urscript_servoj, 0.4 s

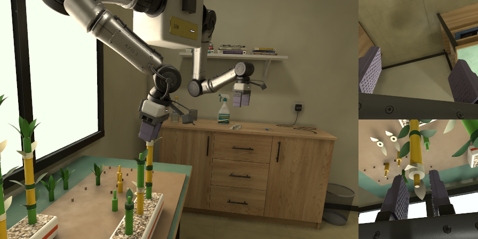R joints 52 72 -100 113 67 -68 29, 274 -411 265, -28 -9 -96, 31 -95 -1, 31. L joints -16 14 -3 133 14 -115 13, 273 264 309, 0 0 -100, 0 -100 0, 94. Torso joints 652. Base. Camera 758 -923 441, -58 79 -18, 80 60 4
servoj([0.9036, 1.2610, -1.7466, 1.9642, 1.1650, -1.1916, 0.5094]) # right
rq_move(171) # right
servoj([-0.2740, 0.2490, -0.0508, 2.3142, 0.2490, -2.0083, 0.2261]) # left
rq_move(0) # left
set_torso([0.652])
set_base([0.000, 0.000, 0.0000])

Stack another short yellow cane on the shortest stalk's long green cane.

servoj([0.9127, 1.3449, -1.7261, 2.1485, 1.0968, -1.2401, 0.5217]) # right
servoj([-0.2761, 0.2500, -0.0493, 2.3157, 0.2497, -2.0085, 0.2256]) # left
set_base([0.000, 0.000, -0.0002])
